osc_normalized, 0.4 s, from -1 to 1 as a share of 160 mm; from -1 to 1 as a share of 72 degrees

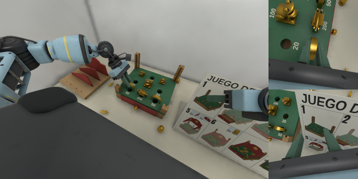R 465 -145 246, 52 24 -82, 43 -90 0, 49. L 469 220 127, 0 -58 -82, -100 1 -1, 15. Base. Camera 179 36 508, 55 29 -78, 47 -88 0

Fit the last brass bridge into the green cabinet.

[0.000, 0.000, 0.000, 0.000, 0.000, 0.000, 0.10, -0.008, 0.003, -0.049, 0.000, 0.000, 0.000, 0.97, 0.000, 0.000, 0.000]
